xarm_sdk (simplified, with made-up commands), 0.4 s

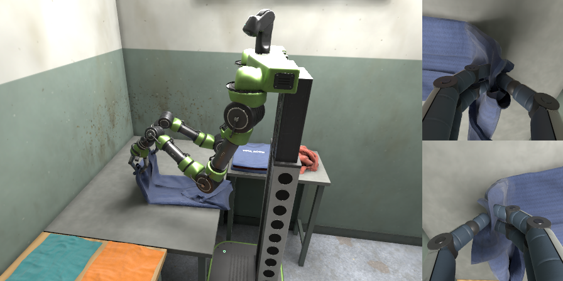R 609 -143 1004, 14 0 -99, -98 12 -14, 2, tips 0 -13 146, 12 7 146, -12 6 146. L 608 52 1004, 14 0 -99, 98 12 14, 2, tips 0 13 145, 12 -7 146, -12 -5 146. Base. Camera 79 1112 1760, 13 -88 -46, -99 -15 2
right.set_servo_cartesian([608.8, -142.6, 1004.4, -172.1, 1.1, -96.9])
right.set_gripper_position(13)
right.move_thumb(0.0, -12.9, 145.5)
right.move_index(11.5, 6.6, 146.2)
right.move_middle(-11.5, 5.8, 146.5)
left.set_servo_cartesian([607.8, 51.5, 1003.9, 172.2, 1.0, 96.8])
left.set_gripper_position(16)
left.move_thumb(0.0, 13.3, 144.7)
left.move_index(11.5, -7.1, 146.1)
left.move_middle(-11.5, -5.3, 146.1)
base.move(0.0, 0.0, 0.0)

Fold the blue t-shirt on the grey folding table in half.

right.set_servo_cartesian([609.2, -142.7, 1004.2, -172.1, 1.1, -96.9])
right.set_gripper_position(0)
right.move_thumb(0.0, 18.3, 126.2)
right.move_index(11.5, -17.3, 132.9)
right.move_middle(-11.5, -18.2, 133.5)
left.set_servo_cartesian([608.2, 51.4, 1003.6, 172.2, 1.0, 96.8])
left.set_gripper_position(0)
left.move_thumb(0.0, -16.9, 126.9)
left.move_index(11.5, 16.8, 132.9)
left.move_middle(-11.5, 17.9, 133.0)
base.move(-109.6, 0.0, -0.1)
